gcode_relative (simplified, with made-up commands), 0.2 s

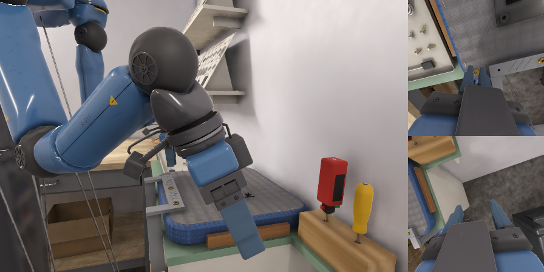R 549 -459 200, 42 4 -91, 10 -99 0, 64. L 389 152 104, 8 -3 -100, -19 -98 1, 16. Base. Camera 491 -733 368, 3 98 -17, 100 -3 1

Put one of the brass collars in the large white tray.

T2 G91 G1 X4.9 Y45.7 Z-5.5 A0.2 B-0.1 C0.0 S0.0
